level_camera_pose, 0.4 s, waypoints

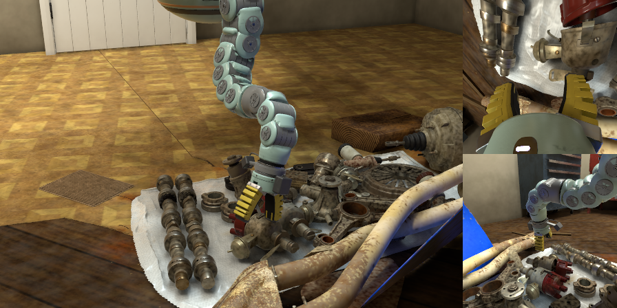R 49 621 1217, -26 94 -22, 72 33 61, 66. Camera 741, 0 36 93, 100 1 0
R512655554474594478572533561066

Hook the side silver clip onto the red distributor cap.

R499656555476595480572531562087
